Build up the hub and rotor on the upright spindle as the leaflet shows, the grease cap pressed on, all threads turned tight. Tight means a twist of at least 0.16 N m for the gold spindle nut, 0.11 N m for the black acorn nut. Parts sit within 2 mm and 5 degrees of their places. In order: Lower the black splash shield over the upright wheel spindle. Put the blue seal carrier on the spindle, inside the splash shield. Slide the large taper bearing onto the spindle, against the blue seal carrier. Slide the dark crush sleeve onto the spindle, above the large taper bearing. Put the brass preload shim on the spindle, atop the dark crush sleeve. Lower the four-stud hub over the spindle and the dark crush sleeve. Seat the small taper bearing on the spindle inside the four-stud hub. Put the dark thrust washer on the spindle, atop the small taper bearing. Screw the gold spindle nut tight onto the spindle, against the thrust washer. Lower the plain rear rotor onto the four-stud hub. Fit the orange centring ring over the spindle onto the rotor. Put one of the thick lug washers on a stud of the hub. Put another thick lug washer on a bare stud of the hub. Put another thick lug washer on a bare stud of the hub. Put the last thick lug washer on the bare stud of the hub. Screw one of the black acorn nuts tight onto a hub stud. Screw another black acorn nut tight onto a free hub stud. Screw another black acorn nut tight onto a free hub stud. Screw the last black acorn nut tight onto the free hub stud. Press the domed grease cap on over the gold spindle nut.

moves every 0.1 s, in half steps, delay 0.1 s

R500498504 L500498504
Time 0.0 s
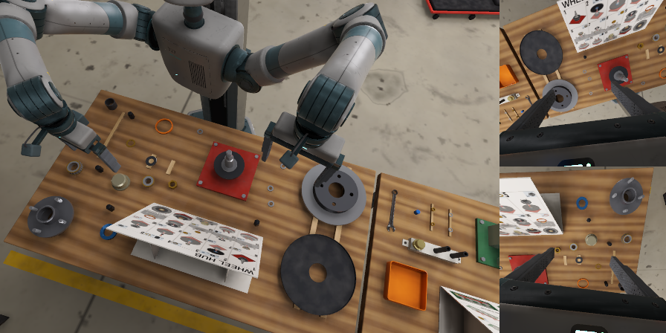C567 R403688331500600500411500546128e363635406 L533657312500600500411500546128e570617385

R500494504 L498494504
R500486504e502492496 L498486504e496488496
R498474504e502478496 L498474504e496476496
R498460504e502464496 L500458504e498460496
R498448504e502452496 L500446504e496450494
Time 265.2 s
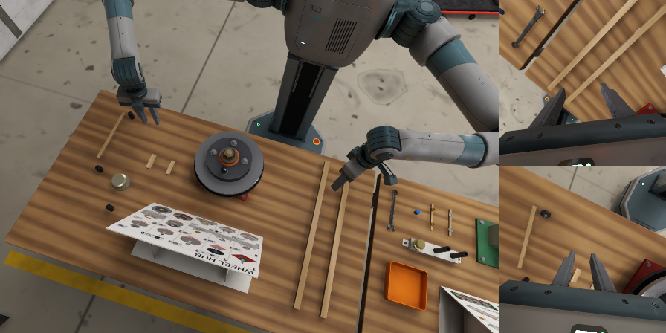C567 R417736394501600500600499507035e412649477 L591720330500600500419500441080e676651332

R388540584501418502500
R394538578500418500500
R405534573500416500500
R422528559500416500500
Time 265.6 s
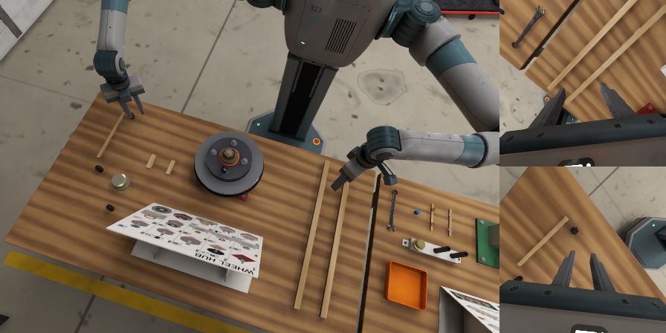C567 R400743406501600500587499549035e413650486 L591720330500600500419500441080e676651332

R440520550499422502500
R461512531499442502500
R481504518
hold
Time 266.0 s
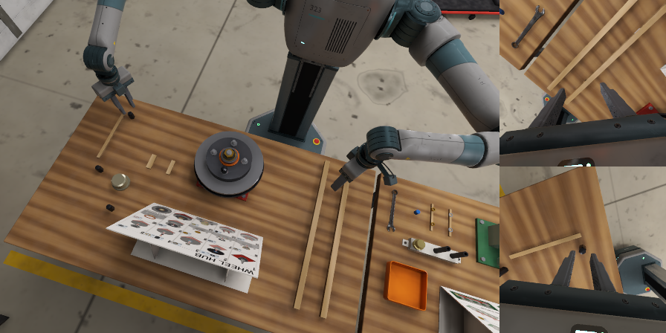C567 R392746412501600500566500575035e414650489 L591720330500600500419500441080e676651332

hold
hold
hold
R504520499
R506542498
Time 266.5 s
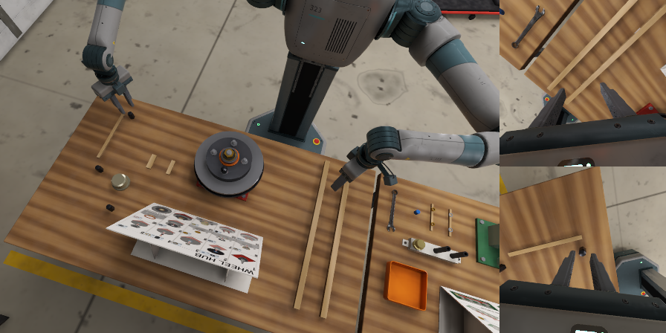C567 R391746412500600500564500577035e414650490 L591720329500600500419500441080e676651332

R506554498
R504550499
R502540501501502502500
R502530501
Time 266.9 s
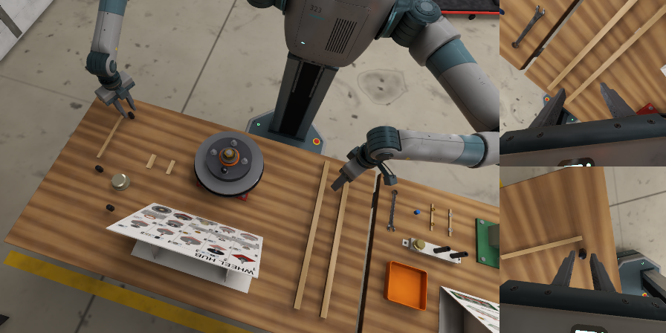C567 R392754412500600500564500577035e413651486 L591720329500600500419500441080e676651332

R502518501
R502508501500500500500
hold
hold
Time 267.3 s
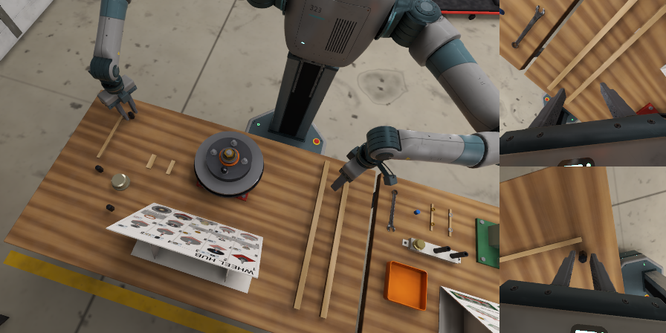C567 R392757412500600500564500577035e413652485 L591720330500600500419500441080e676651332

hold
R502498501
hold
R502498501500500500466
hold
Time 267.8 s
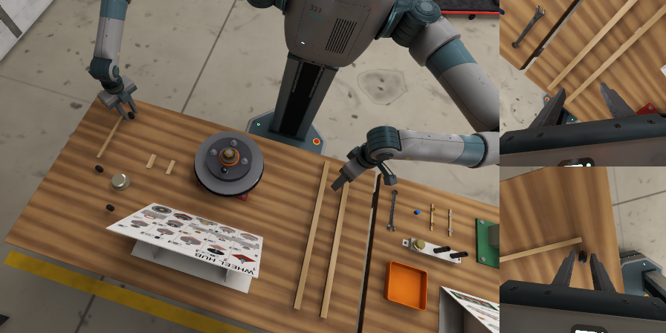C567 R392758412500600500564500577019e413652485 L591720330500600500419500441080e676651332

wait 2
R510484497
R525462492500498500500
R551440480500480500500
R581428469500450500500
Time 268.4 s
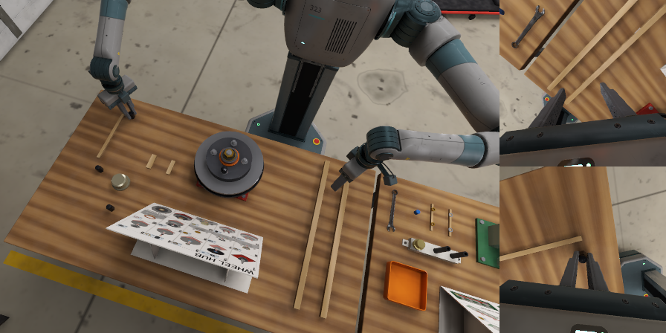C567 R394755411500600500563500577018e413651486 L591720329500600500419500441080e676651332

R605424460500422500500
R620428453500404500500
R627434449500398500500
R630438448500396500500
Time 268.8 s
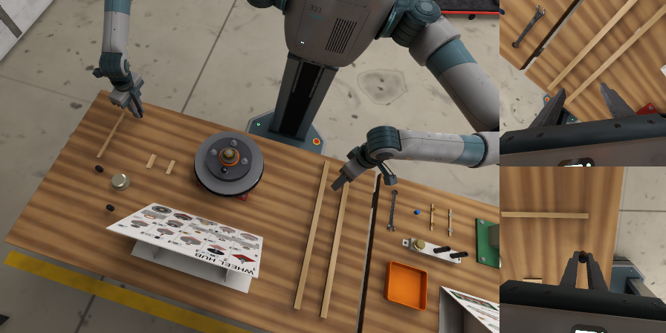C567 R409744405499600500528500596018e413650485 L591720330500600500419500441080e676651332

R632442447500394500500
R635444449502394499500
R635444449502394499500e492492419 Le499500498
R635446449500394500500
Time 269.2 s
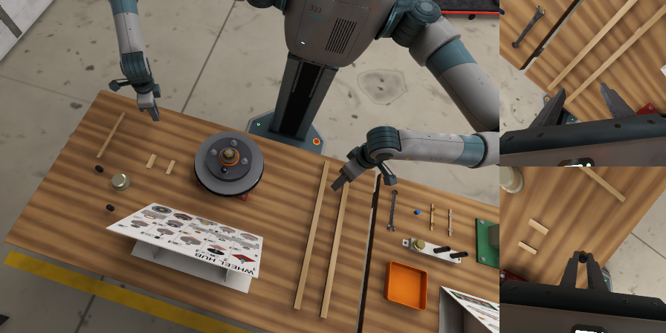C567 R426736397499600500479500598018e412650479 L591720330500600500419500441080e676651332

R634444447499394498500
R635446449499394498500
R635444449500394500500
R635446449500394500500e510482369
